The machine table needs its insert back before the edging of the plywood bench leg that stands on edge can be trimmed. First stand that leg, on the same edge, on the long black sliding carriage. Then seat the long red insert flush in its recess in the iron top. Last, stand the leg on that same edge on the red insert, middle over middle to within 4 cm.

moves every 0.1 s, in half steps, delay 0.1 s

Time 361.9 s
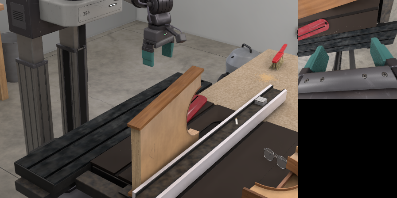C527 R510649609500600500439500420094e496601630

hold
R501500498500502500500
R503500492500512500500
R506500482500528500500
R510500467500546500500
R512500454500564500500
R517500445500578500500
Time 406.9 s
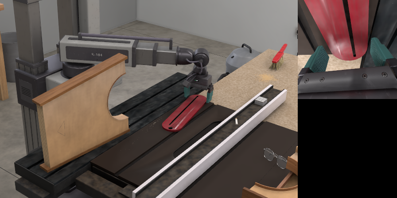C527 R559737711500600500412500547094e534689714

hold
hold
R500500503500498500500
R499500504500498500460
R499500504500498500460
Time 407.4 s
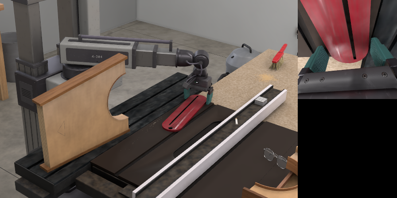C527 R559738711500600500411500546094e534689714

R499500502500500500460
R499500502500500500460
R500500500500500500460
R500500500500500500490
R500500500500500500490
R500500500500500500490
hold
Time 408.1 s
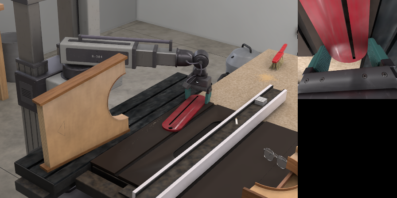C527 R558738712500600500411500546082e534689715

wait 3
R503500490500502500500
R507500475
R510500457500504500500
R511500443500506500500
R513500430498508499500
R516500422498508499500
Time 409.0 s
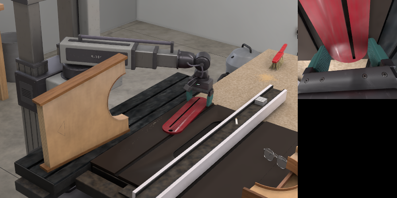C527 R561738701500600501413500550082e536689706

R518500420497508500500
R517500418499508502500
R516500416499508502500
R516500416499508502500
R516500419497508500500
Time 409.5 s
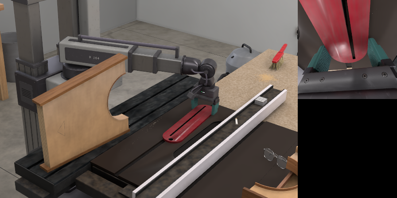C527 R564738684500600501416500555083e541689689

R516500419497508500500
R515500424498506499500
R513500432500506500500
R511500448
R508500463499504502500
